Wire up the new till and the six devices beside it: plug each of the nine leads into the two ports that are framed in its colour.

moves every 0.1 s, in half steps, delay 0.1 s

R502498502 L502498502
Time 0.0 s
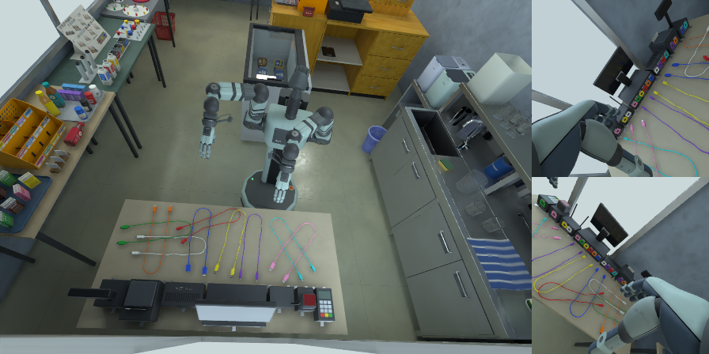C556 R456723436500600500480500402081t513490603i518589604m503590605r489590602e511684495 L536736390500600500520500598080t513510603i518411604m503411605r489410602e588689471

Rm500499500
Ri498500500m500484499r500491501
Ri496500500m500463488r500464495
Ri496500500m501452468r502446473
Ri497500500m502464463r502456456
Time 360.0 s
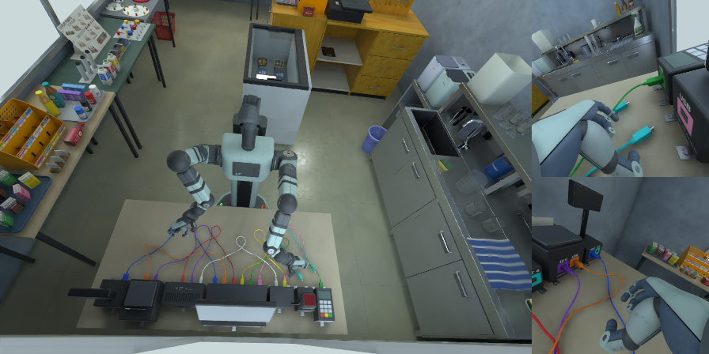C556 R421799355498591458400499503022t514515591i513563592m505536562r492534556e431702400 L577824323519590460411499455036t513494594i513427595m505464562r492466555e548736376

L489452525
L486444531
L485446536
L490456529
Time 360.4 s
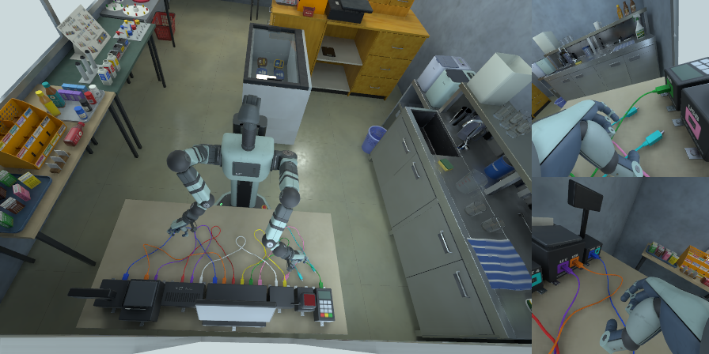C556 R421799355498591458400499503022t514515591i513563592m505536562r492534556e431702400 L574814328519590460411499455036t513494594i513427595m505464562r492466555e548727379

L492472520
L496486511
hold
hold
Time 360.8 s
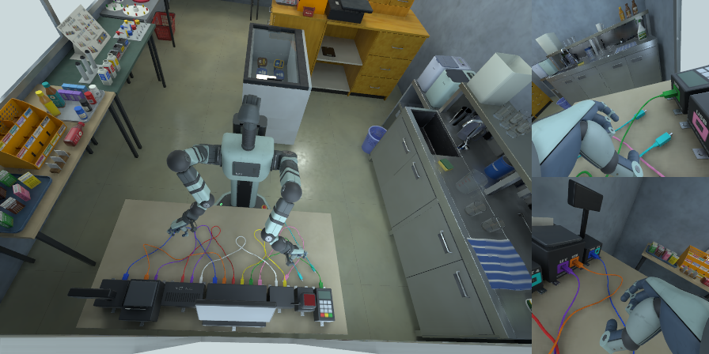C556 R421799355498591458400499503022t514515591i513563592m505536562r492534556e431702400 L573809331519590460411500455036t513494594i513427595m505464562r492466555e549720382

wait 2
Lt500497497i500503496
Lt501494496i501507496
Lt501491497i501509497
Lt501489498i501510499
Lt501490500i501505500
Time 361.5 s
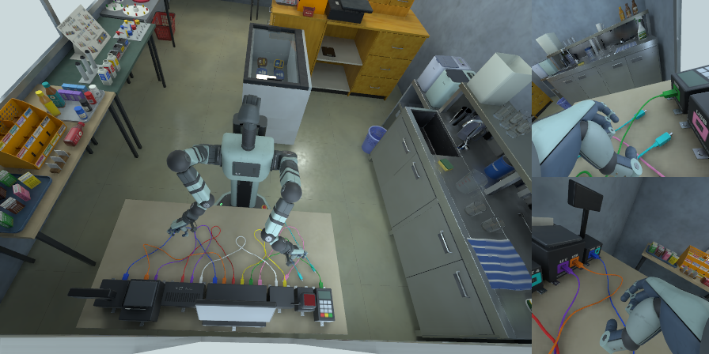C556 R421799355498591458400499503022t514515591i513563592m505536562r492534556e431702400 L572809331519590460411500455025t513487591i513435591m505464562r492466555e549720382

Lt500498499i500502499
Lt499505500i500501500
Lt500502500i500504500
Lt500499500
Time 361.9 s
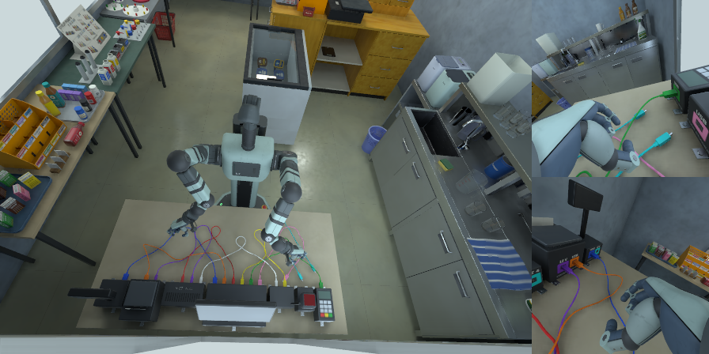C556 R421799355498591458400499503022t514515591i513563592m505536562r492534556e431702400 L572809331519590460411500455020t513484590i514439591m505464562r492466555e549720382

hold
Lt500495500
Lt500498500i500502500
Lt501495499i501506498m500500498r500500498
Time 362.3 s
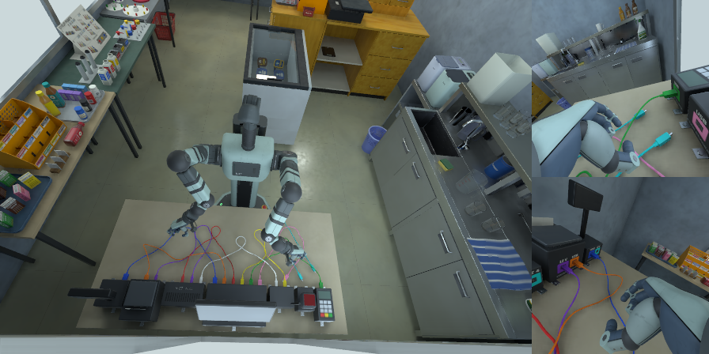C556 R421799355498591458400499503022t514515591i513563592m505536562r492534556e431702400 L572809331519590460411500455014t514480590i514443591m505464562r492466555e549720382

Lt501499500i500500501m500500501r500501500
L502504500t500498500i500501500m500500501
L505514495t500500501i499497501r500500501
L507530486
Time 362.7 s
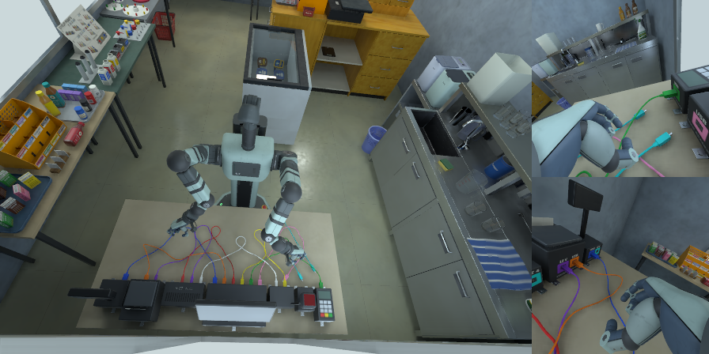C556 R421799355498591458400499503022t514515591i513563592m505536562r492534556e431702400 L573810331519590460411499455011t514478590i514445591m505464562r492467555e549722381

L512548477
L515560472
L516564470
L515560472
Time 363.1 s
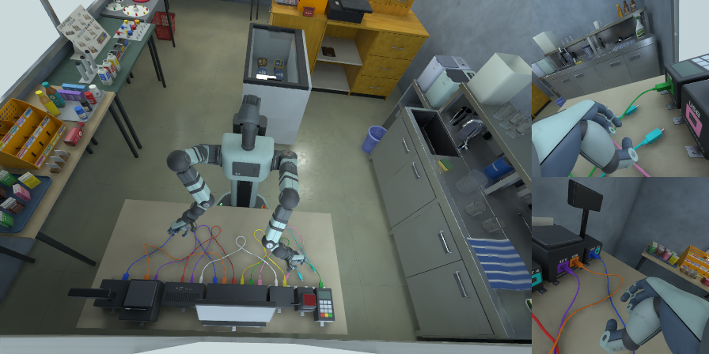C556 R421799355498591458400499503022t514515591i513563592m505536562r492534556e431702400 L575821325520590461411500455012t514478591i514443592m505464562r492466555e547735377

L510552480
L506536489
L503522495
L502510500
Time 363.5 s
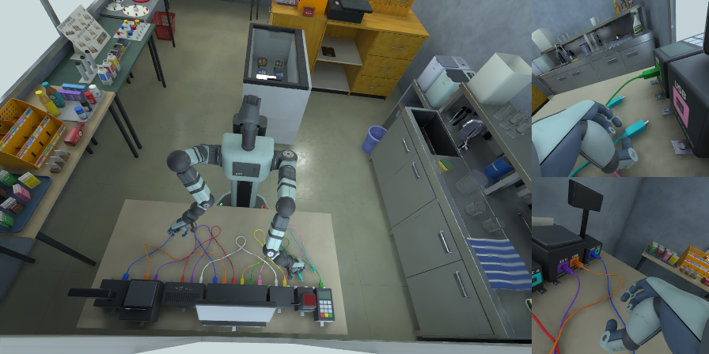C556 R421799355498591458400499503022t514515591i513563592m505536562r492534556e431702400 L577832320519590461411500455012t514478591i514443592m505464562r492466555e546745375

hold
hold
L502504510
L501508514
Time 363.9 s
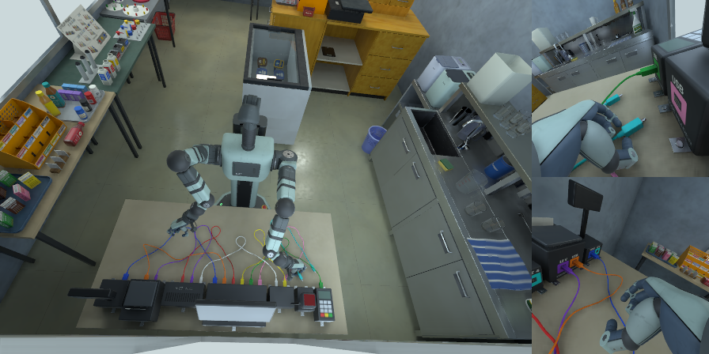C556 R421799355498591458400499503022t514515591i513563592m505536562r492534556e431702400 L577833320519590460411499455012t514478591i514443592m505464562r492466555e546745375

L500512510
L501512504
L501512504
L501514504502500500500
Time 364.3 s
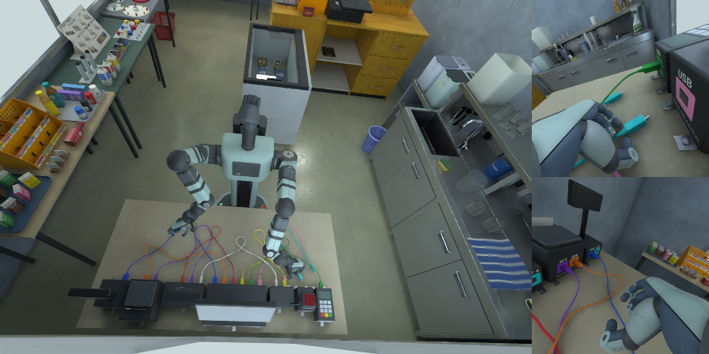C556 R421799355498591458400499503022t514515591i513563592m505536562r492534556e431702400 L577834322520589460411499455011t515478590i514443591m505464562r492466555e547746375

hold
hold
L501508504
L501504504t499499501i500501501
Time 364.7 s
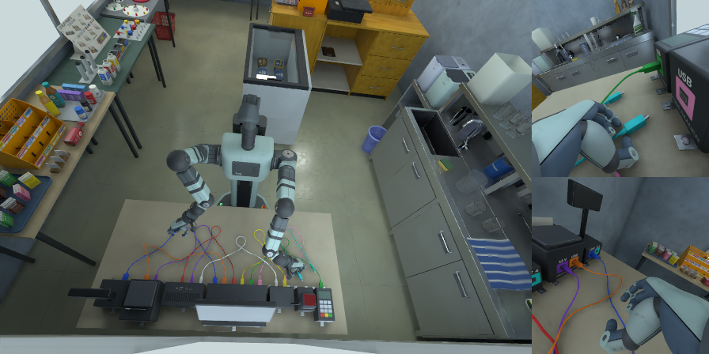C556 R421799355498591458400500503022t514515591i513563592m505536562r492534556e431702400 L577834322520589460411500455011t515477590i514444591m505464562r492466555e546746375

L501502504t499495501i500504501
hold
Li500505500
Li500505500
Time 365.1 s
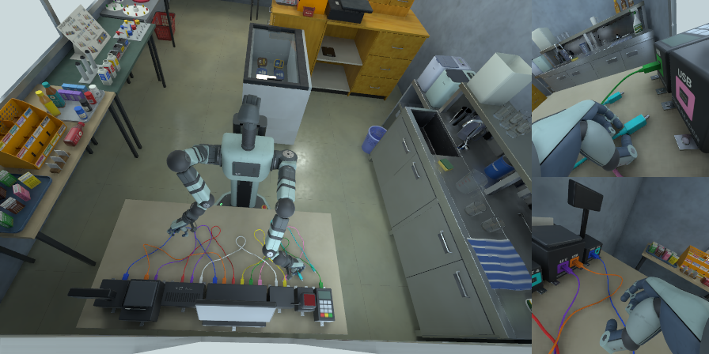C556 R421799355498591458400499503022t514515591i513563592m505536562r492534556e431702400 L577834322520590460411500455006t515474591i515447592m505464562r492466555e546746375

Li500505500
Lt499499500i500505500
Lt499498500i500505500
Lt499497500i500505500
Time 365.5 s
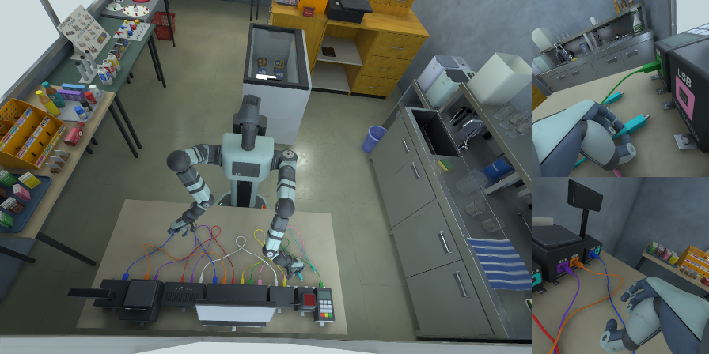C556 R421799355498591458400499503022t514515591i513563592m505536562r492534556e431702400 L577834322520590460411500455001t515472590i515453592m505464562r492466555e546746375

Lt499499500i500505500
Lt500498498i501502498m500500499
Lt500494497i501505496m500500498r500500498
L500502502t501491495i502507494m500500497
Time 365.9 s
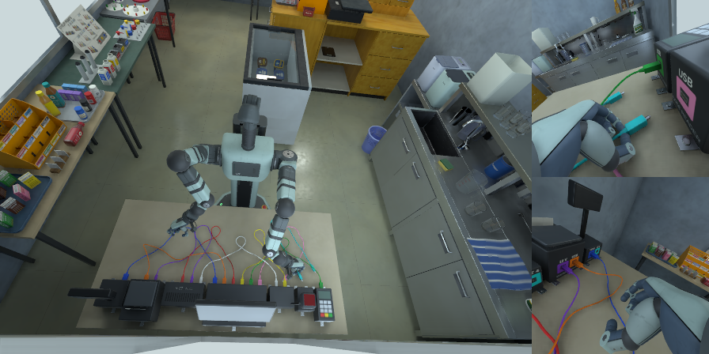C556 R421799355498591458400499503022t514515591i513563592m505536562r492534556e431702400 L577834322520590460411500455000t515471590i516455591m505464562r492466555e546746375

L500494502t501490496i502509495r500500497
L502486502t500493497i501507496m500500497
L503474504t500496499i499504499m500500497r500500498
L501466504t500497499r500500498
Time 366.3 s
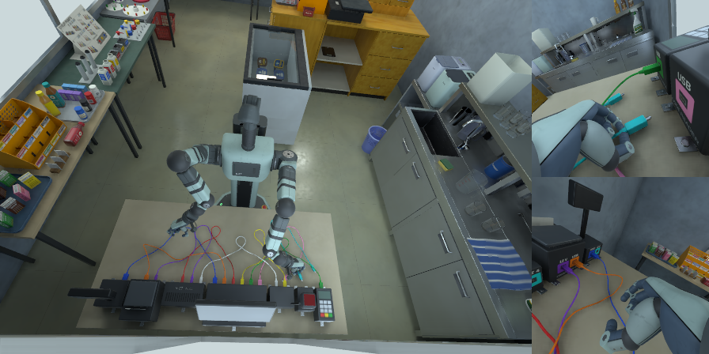C556 R421799355498591458400499503022t514515591i513563592m505536562r492534556e431702400 L577832322520590461411500455000t515470589i517455591m505464558r492466552e547743375

L500468502m500500497r500500498
L500478502r500500498
Lm500500498r500500498
L500496502
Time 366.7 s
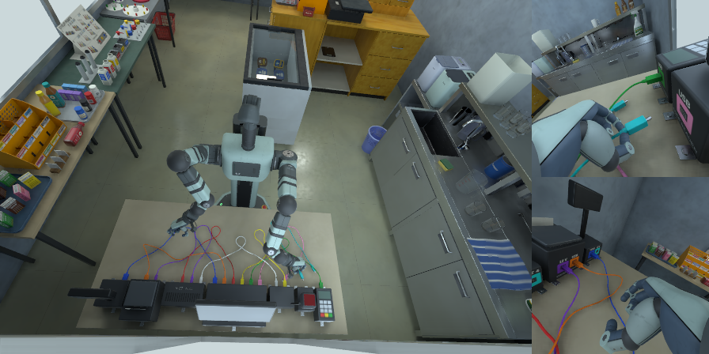C556 R421799355498591458400499503022t514516591i513563592m505536562r492534556e431702400 L577827322520590461411500455000t515470590i516455592m505464555r492466549e547739376

hold
Lm500499499r500499499
L501496504
L501488504496502499500
L501474504491504498500
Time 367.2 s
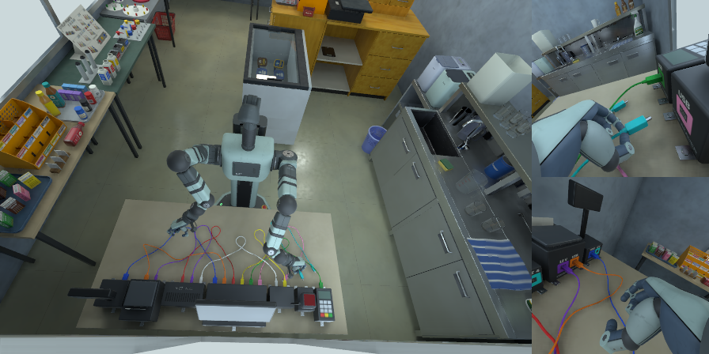C556 R421799355498591458400499503022t514515591i513563592m505536562r492534556e431702400 L577826322520590460411500455000t515470590i516455592m505463554r492465548e548738376

L502454508487504495500
L502434510482506493500
L502418510478508490500
L502408512473510489500
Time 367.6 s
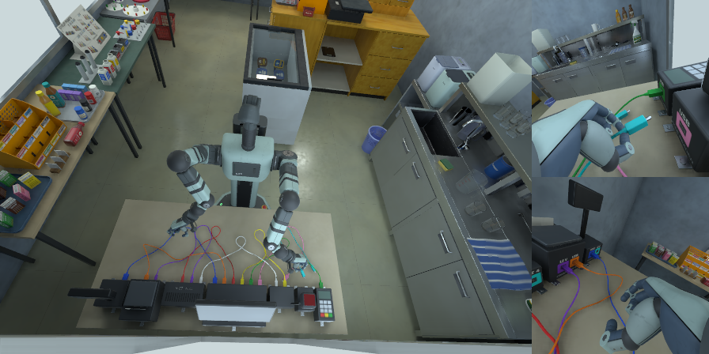C556 R421799355498591458400499503022t514515591i513563592m505536562r492534556e431702400 L578815323522583449409499459000t515470590i516455592m505463554r492465548e550725380

L504404511471512490500
L504404511471510490500
L504406511469510490500
L504406509467512490500
